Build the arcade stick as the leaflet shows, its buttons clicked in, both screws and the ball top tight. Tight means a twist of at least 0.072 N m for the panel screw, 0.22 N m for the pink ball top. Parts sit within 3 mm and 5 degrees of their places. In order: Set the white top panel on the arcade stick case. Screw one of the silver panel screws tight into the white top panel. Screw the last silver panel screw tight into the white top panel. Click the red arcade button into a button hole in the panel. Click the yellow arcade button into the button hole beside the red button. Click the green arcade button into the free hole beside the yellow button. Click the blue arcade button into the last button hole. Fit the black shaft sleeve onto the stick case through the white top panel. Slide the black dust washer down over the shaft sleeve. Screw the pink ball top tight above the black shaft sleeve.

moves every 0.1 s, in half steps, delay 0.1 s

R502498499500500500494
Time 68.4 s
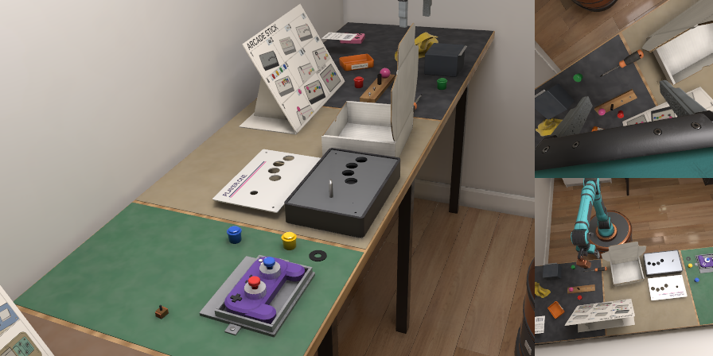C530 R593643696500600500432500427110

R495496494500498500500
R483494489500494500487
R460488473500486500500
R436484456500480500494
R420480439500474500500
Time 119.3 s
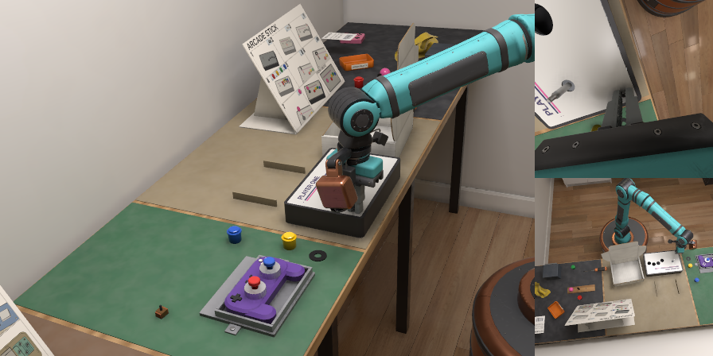C530 R532699542500600500569500427008

R502496501500630500500
R502496501500630500500
R502496501499630502500
R502496499501630502500
R502496499502632501500
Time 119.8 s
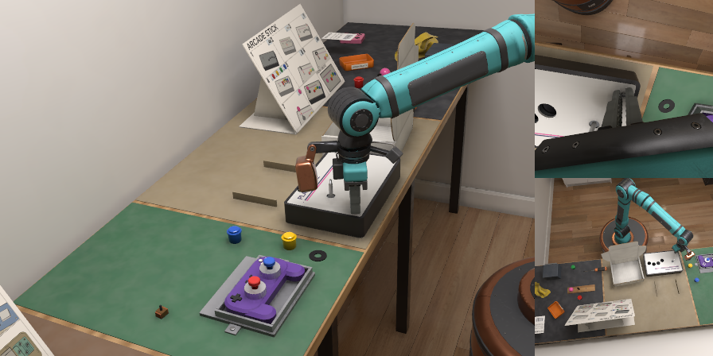C530 R532699542500600500473500404008

R502496499500632500500
R502496499500630500500
R502496499500630500500
R502496499500630500500
R502496499500630500500
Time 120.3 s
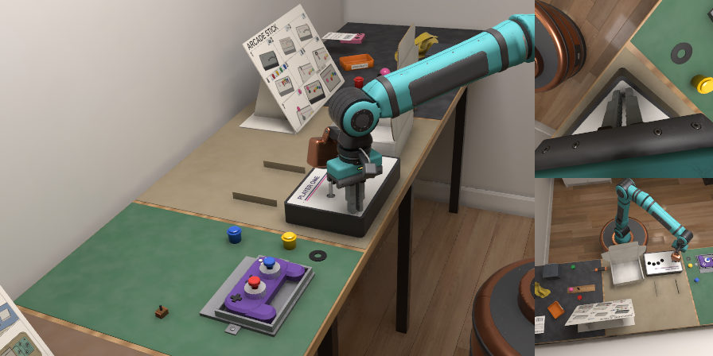C530 R532699542500600500404500473008

R502496499500630500500
R502496499500630500500
R502496499500630500500
R502496499500630500500
R502496499500606500500
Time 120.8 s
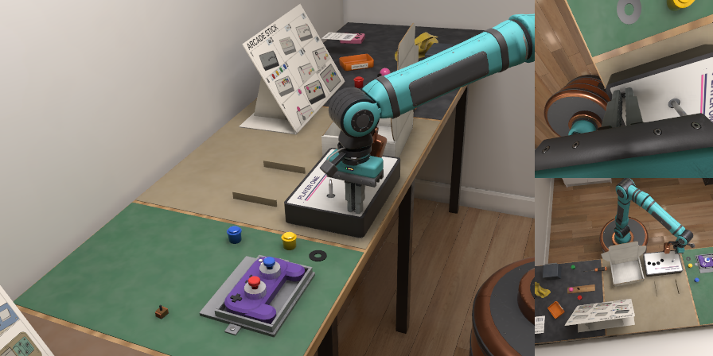C530 R532699542500600500427500569008

R502496499498562499500
hold
R502496499498504499500
hold
hold
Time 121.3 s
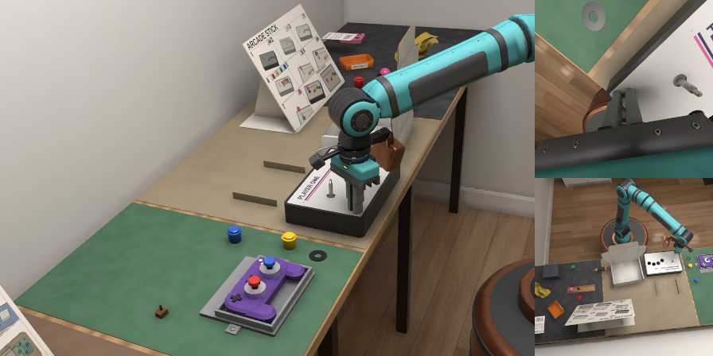C530 R532699542500600500449500586008

hold
R502496499499500502510
R502496499499500502506
hold
hold
R502498501500474500500
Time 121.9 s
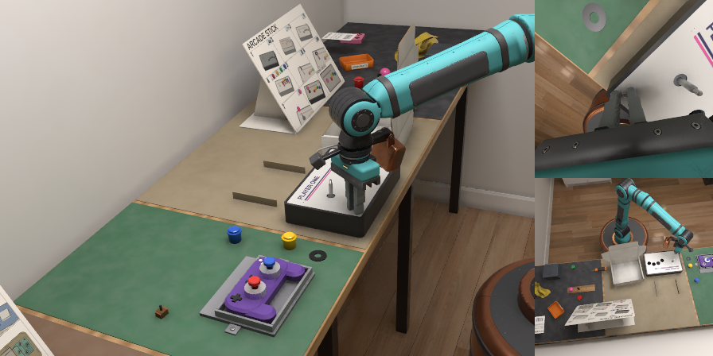C530 R532699542500600500449500586014

R504498501500430500500
R504498501500392500500
R504498501500374500500
R502496501500370500500
R502496501500368500500
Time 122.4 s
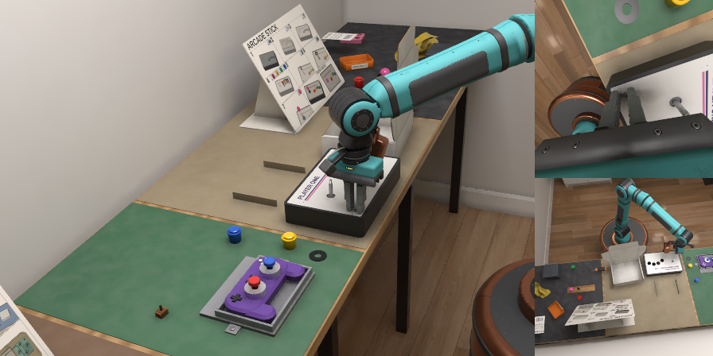C530 R532699542500600500407500537014

R502496501500368500500
R502498501499370502500
R502498499499370502500
R504498499499370502500
R504498499500370500500
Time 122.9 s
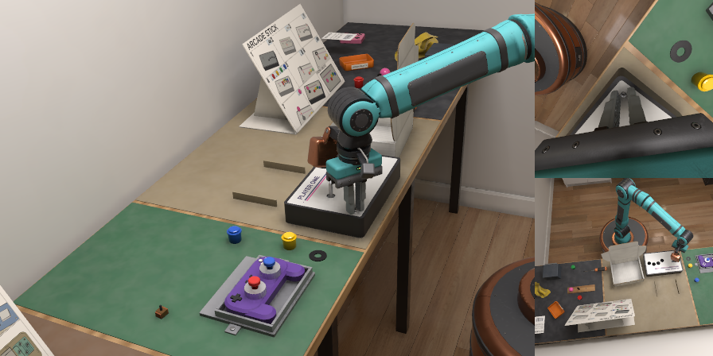C530 R532699542500600500420500440014

R502498501500370500500
R502496501499370502500
R502496501499370502500
R504496501499370502500
R502498501500370500500
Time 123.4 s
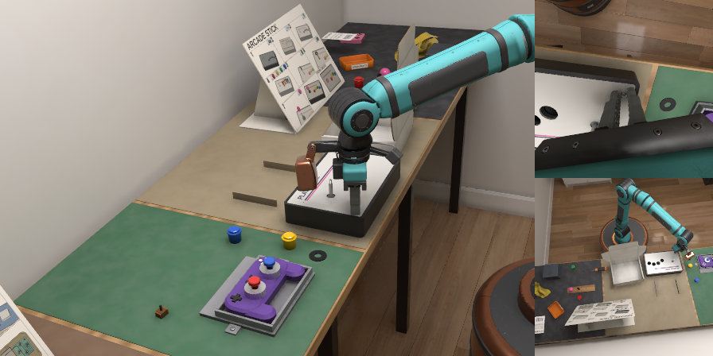C530 R532699542500600500510500401014

R502498501500368500500
R502498501500368500500
R502496501500370500500
R502496501500370500500
R502496499500370500500
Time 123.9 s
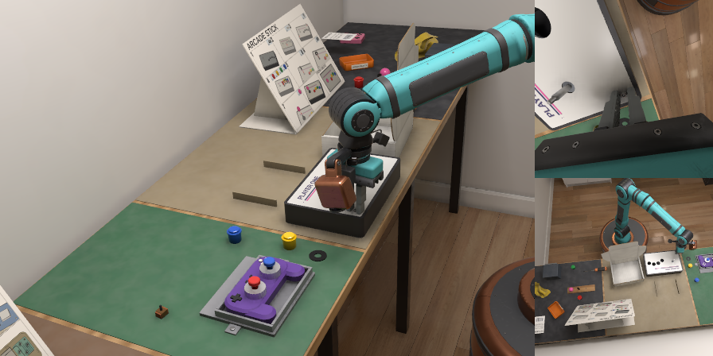C530 R532699542500600500591500458014

R504498499500370500500
R504498499500370500500
R502498501501370498500
R502496501501370498500
R502498501500370500500
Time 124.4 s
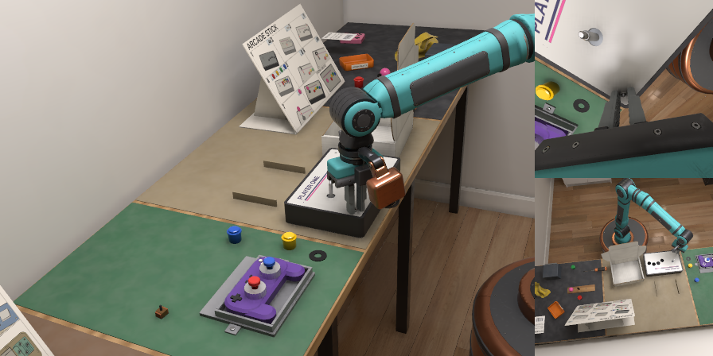C530 R532699542500600500583500556014

R502498501500368500500
R502498501500368500500
R502496501500394500500
R502496499500438500500
hold
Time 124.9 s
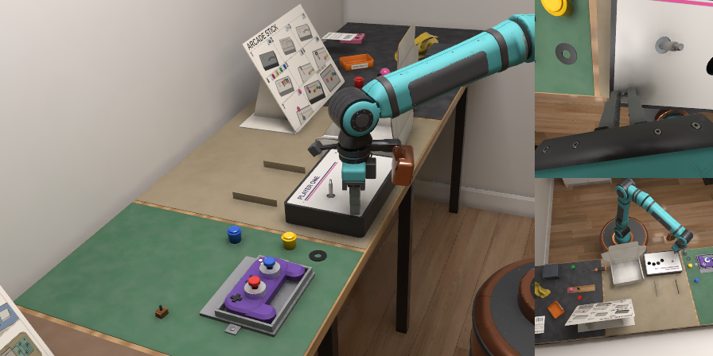C530 R532699542500600499503501600014

hold
R502498501502502501486
hold
R504498499500500500500
hold
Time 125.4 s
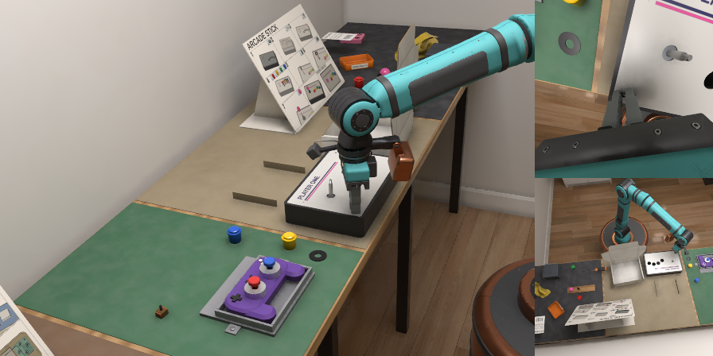C530 R532699542500600500499500600007

R504498499500524500500
R504498499500568500500
R502498499500608500500
R502498499500628500500
R502498499499632502500
